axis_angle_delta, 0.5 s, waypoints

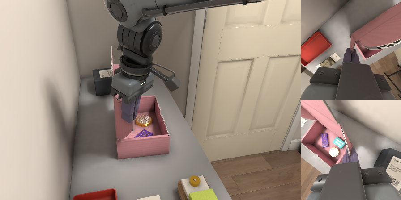R 516 -273 153, 44 39 -81, 66 -75 0, 6. L 534 10 172, 13 -13 -98, -73 -69 -1, 6. Camera 581 469 497, -18 -83 -52, -98 21 0

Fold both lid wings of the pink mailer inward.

right position: -1.2 2.9 -0.1; rotation: 0.00 0.00 -1.00 31.7; gripper: 0.0
left position: -1.5 -2.4 0.0; rotation: -0.01 0.00 1.00 31.5; gripper: 0.0
